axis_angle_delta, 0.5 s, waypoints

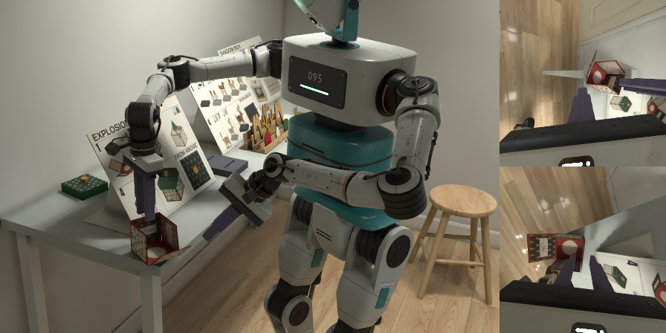R 544 -170 97, -1 -1 -100, -4 -100 1, 34. L 455 -16 76, 41 -50 -76, 48 -59 65, 0. Base. Camera 1179 1036 802, -58 -72 -39, -79 62 3

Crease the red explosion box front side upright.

right position: -1.4 0.6 1.2; rotation: 0.00 0.00 -1.00 20.4
left position: 0.0 0.0 0.0
base: 0.0 0.0 0.0
